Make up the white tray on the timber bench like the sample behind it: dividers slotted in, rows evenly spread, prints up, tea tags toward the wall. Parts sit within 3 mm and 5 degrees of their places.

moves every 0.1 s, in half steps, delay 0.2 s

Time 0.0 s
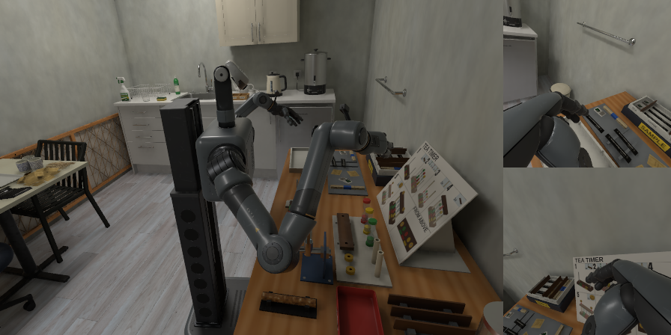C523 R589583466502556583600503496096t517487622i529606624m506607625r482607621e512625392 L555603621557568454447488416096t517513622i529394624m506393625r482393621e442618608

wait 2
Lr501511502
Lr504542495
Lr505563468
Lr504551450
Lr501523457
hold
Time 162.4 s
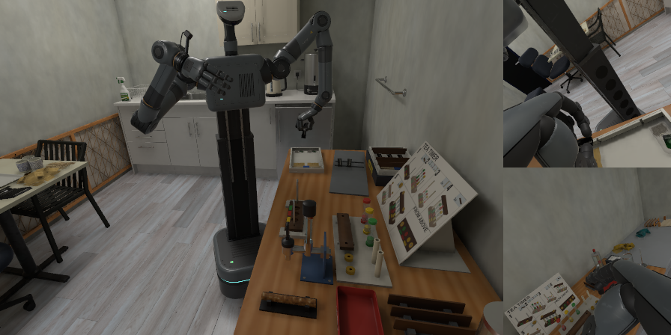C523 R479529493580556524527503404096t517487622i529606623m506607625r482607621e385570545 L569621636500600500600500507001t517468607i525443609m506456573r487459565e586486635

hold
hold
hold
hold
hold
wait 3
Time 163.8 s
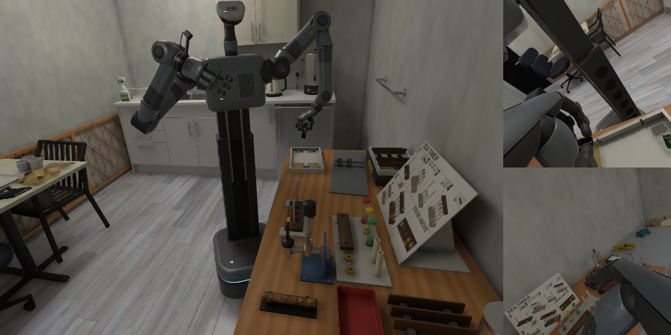C523 R479529493580556524527503404096t517487622i529606623m506607625r482607621e385570545 L569621636500600500600500507001t517468607i525443609m506456573r487459565e586486635

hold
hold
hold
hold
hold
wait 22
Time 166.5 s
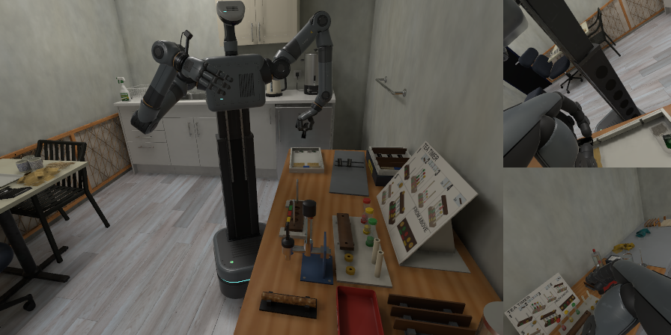C523 R479529493580556524527503404096t517487622i529606623m506607625r482607621e385570545 L569621636500600500600500507001t517468607i525443609m506456573r487459565e586486635

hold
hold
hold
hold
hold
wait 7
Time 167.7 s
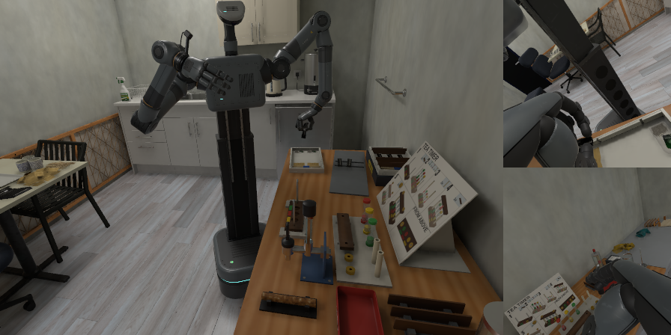C523 R479529493580556524527503404096t517487622i529606623m506607625r482607621e385570545 L569621636500600500600500507001t517468607i525443609m506456573r487459565e586486635

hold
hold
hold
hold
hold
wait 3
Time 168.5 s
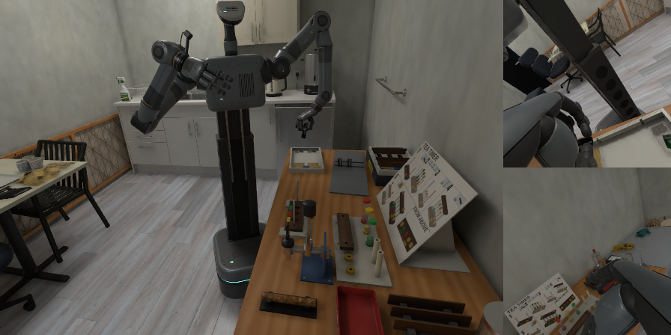C523 R479529493580556524527503404096t517487622i529606623m506607625r482607621e385570545 L569621636500600500600500507001t517468607i525443609m506456573r487459565e586486635

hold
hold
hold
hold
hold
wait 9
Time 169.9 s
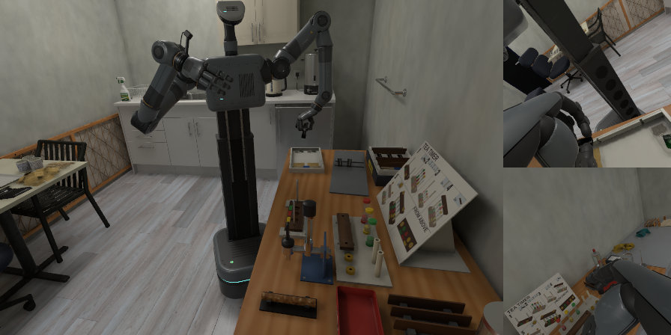C523 R479529493580556524527503404096t517487622i529606623m506607625r482607621e385570545 L569621636500600500600500507001t517468607i525443609m506456573r487459565e586486635

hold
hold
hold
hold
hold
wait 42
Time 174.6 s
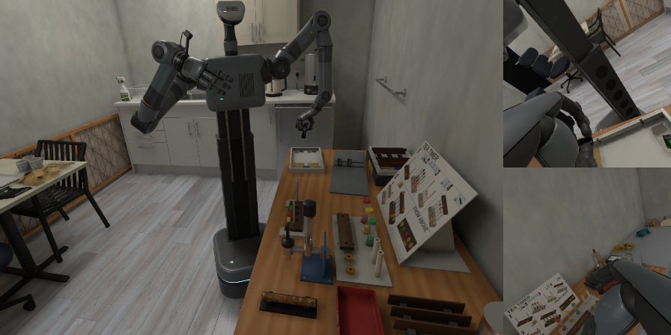C523 R479529493580556524527503404096t517487622i529606623m506607625r482607621e385570545 L569621636500600500600500507001t517468607i525443609m506456573r487459565e586486635

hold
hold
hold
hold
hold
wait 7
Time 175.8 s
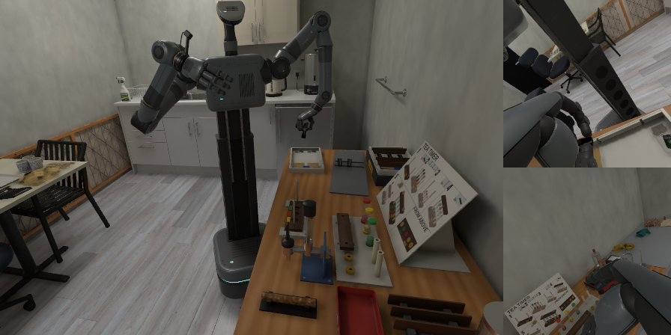C523 R479529493580556524527503404096t517487622i529606623m506607625r482607621e385570545 L569621636500600500600500507001t517468607i525443609m506456573r487459565e586486635

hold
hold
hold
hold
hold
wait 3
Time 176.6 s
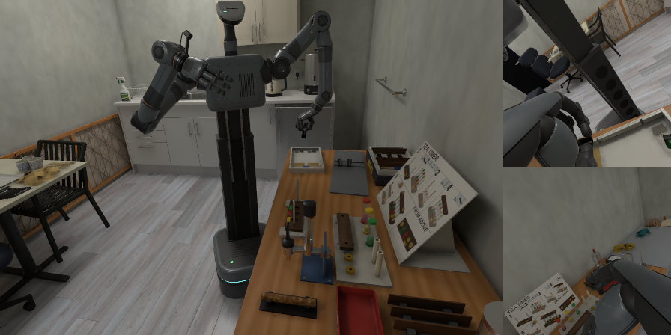C523 R479529493580556524527503404096t517487622i529606623m506607625r482607621e385570545 L569621636500600500600500507001t517468607i525443609m506456573r487459565e586486635

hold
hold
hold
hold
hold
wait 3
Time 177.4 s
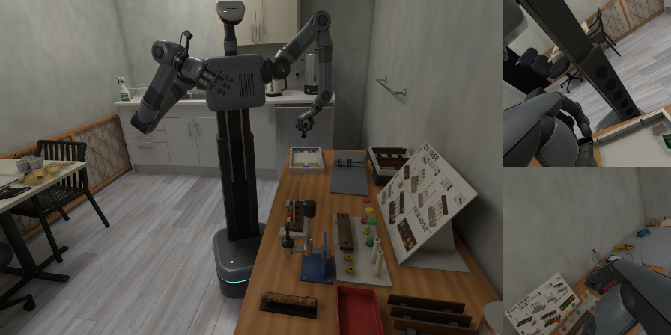C523 R479529493580556524527503404096t517487622i529606623m506607625r482607621e385570545 L569621636500600500600500507001t517468607i525443609m506456573r487459565e586486635

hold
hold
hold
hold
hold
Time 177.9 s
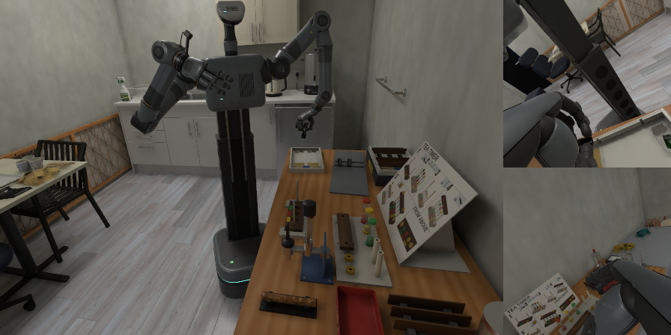C523 R479529493580556524527503404096t517487622i529606623m506607625r482607621e385570545 L569621636500600500600500507001t517468607i525443609m506456573r487459565e586486635

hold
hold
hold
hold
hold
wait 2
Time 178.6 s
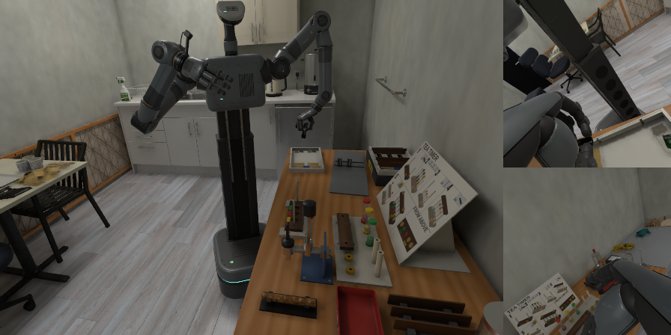C523 R479529493580556524527503404096t517487622i529606623m506607625r482607621e385570545 L569621636500600500600500507001t517468607i525443609m506456573r487459565e586486635

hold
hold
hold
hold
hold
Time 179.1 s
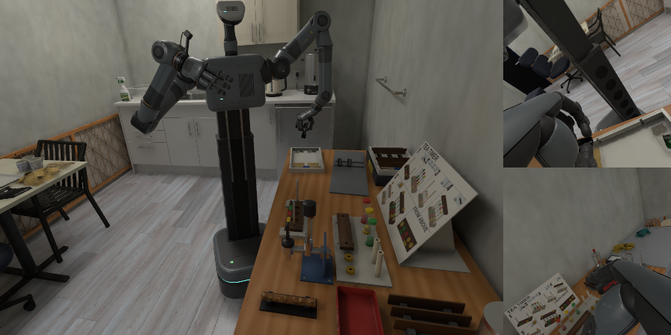C523 R479529493580556524527503404096t517487622i529606623m506607625r482607621e385570545 L569621636500600500600500507001t517468607i525443609m506456573r487459565e586486635

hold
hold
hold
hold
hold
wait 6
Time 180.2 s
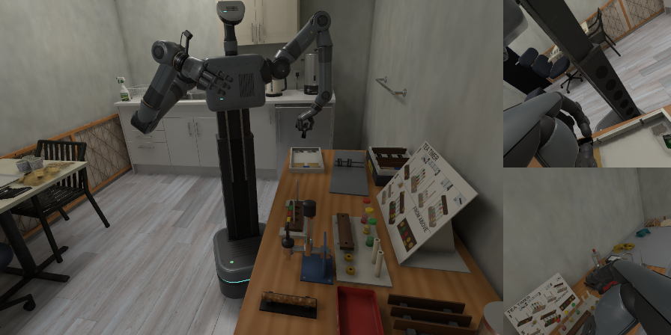C523 R479529493580556524527503404096t517487622i529606623m506607625r482607621e385570545 L569621636500600500600500507001t517468607i525443609m506456573r487459565e586486635

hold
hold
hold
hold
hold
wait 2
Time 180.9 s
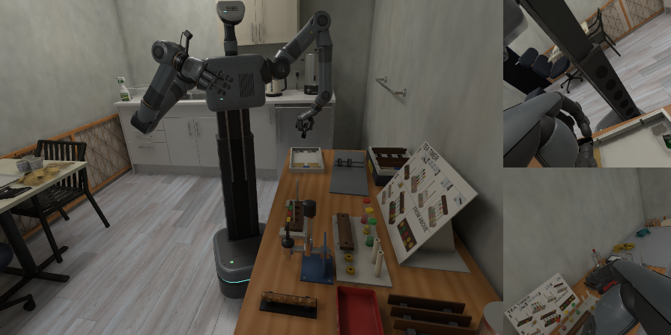C523 R479529493580556524527503404096t517487622i529606623m506607625r482607621e385570545 L569621636500600500600500507001t517468607i525443609m506456573r487459565e586486635

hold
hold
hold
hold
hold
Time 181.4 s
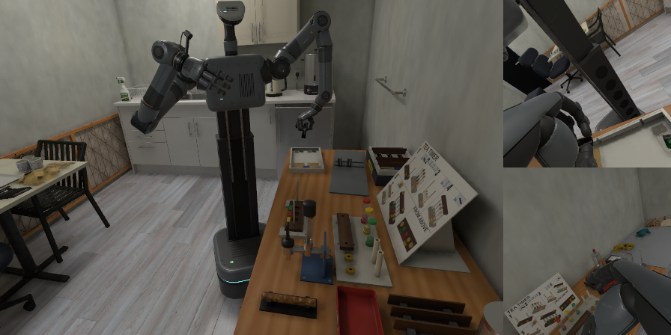C523 R479529493580556524527503404096t517487622i529606623m506607625r482607621e385570545 L569621636500600500600500507001t517468607i525443609m506456573r487459565e586486635

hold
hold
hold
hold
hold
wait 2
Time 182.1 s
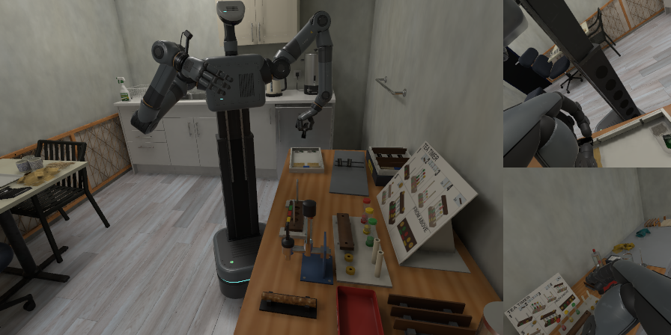C523 R479529493580556524527503404096t517487622i529606623m506607625r482607621e385570545 L569621636500600500600500507001t517468607i525443609m506456573r487459565e586486635

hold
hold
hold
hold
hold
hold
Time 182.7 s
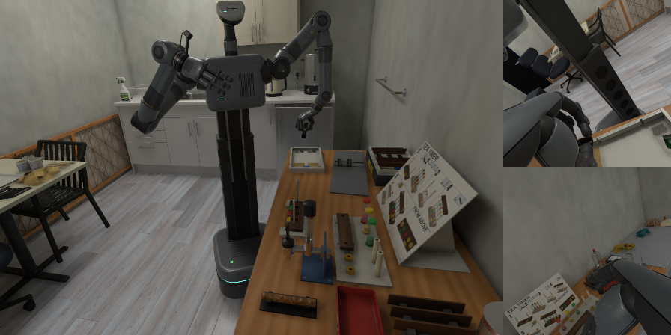C523 R479529493580556524527503404096t517487622i529606623m506607625r482607621e385570545 L569621636500600500600500507001t517468607i525443609m506456573r487459565e586486635

L508504499500512500500e503504503
L519510498500522500500e508510508
L523514497502526499500e510514509
L525514498502528499500e511516506
L525514498500530500500
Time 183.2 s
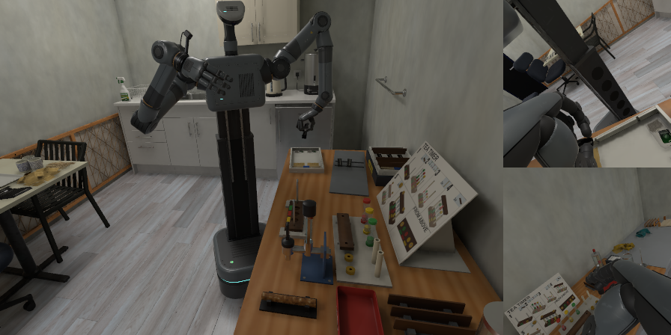C523 R479529493580555524527503404096t517487622i529606623m506607625r482607621e385570545 L572622636500600500600500496001t517468607i525443609m506456573r487459565e587488636

L525514498499532498500
L524514496499532498500
L524514496500530500500
L525516498500530500500
L525516498502530499500
